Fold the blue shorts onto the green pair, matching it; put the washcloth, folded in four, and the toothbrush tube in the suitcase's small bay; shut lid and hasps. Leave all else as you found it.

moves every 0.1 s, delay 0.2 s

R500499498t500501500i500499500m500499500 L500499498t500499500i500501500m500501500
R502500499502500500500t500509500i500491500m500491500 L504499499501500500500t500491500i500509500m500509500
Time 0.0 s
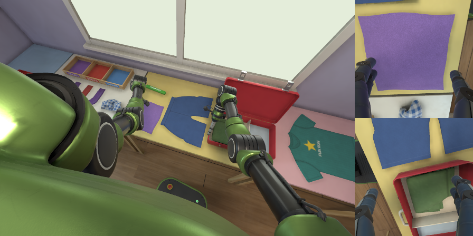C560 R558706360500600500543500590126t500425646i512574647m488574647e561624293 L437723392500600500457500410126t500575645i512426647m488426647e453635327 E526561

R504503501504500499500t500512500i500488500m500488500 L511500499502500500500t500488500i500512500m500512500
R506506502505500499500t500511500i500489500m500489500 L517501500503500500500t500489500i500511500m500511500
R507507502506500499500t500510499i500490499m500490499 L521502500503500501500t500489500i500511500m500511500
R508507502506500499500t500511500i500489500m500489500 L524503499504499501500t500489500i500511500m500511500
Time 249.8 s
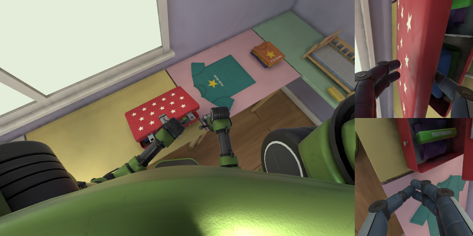C569 R546719328480585549468447579000t500494644i512503646m488503646e557652229 L483705321462567564534574442049t500534646i512468647m488468647e438654233 E494569

L502515495
L501514496
L502512496
L501511497
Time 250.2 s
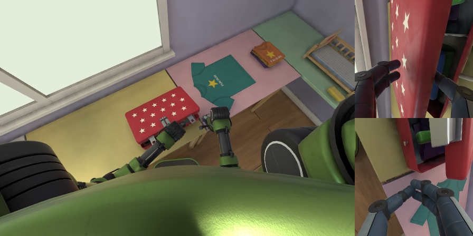C569 R546719328480585549468447579000t500494644i512503646m488503646e557652229 L484712319462567564534574442048t500533645i512468647m488468647e438654233 E494569

L501510497t500499500
L501509498
L501508498
L500508498
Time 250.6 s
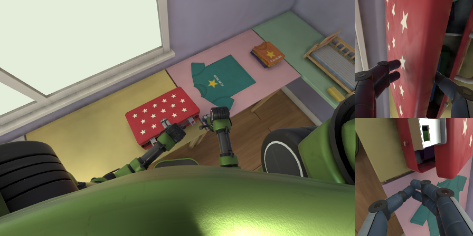C569 R546719328480585549468447579000t500494644i512503646m488503646e557652229 L484716318462567564534574442048t500533645i512468647m488468647e438654233 E494569

L500508498
L500507498
L500506499
hold
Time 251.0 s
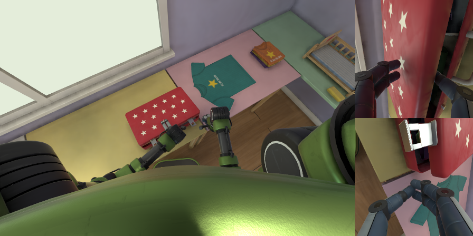C569 R546719328480585549468447579000t500494644i512503646m488503646e557652229 L485719317462567564534574442048t500533645i512468647m488468647e438654233 E494569

Lt500499501
hold
hold
L500501499
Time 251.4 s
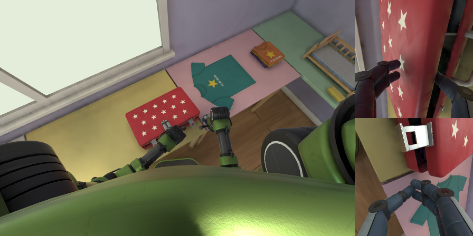C569 R546719328480585549468447579000t500494644i512503646m488503646e557652229 L485720317462567564534574442048t500534645i512468647m488468647e438654234 E494569

L500502499
L500503499t500497499
L500503498
L501503498t500497499
L501504497
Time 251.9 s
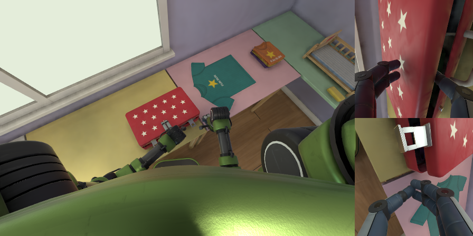C569 R546719328480585549468447579000t500494644i512503646m488503646e557652229 L485721317462567564534574442049t500534646i512468647m488468647e438654234 E494569

L501504496
L502505495
L503505494
L504504493
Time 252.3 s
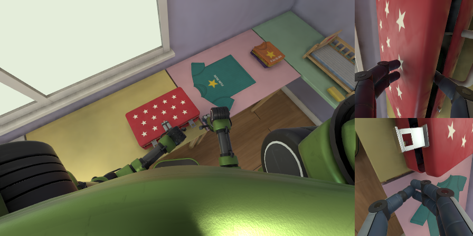C569 R546719328480585549468447579000t500494644i512503646m488503646e557652229 L485723316462567564534574442047t500533645i512468647m488468647e438654234 E494569

L505503491
L505502490t500499500
L505503490
L504504491
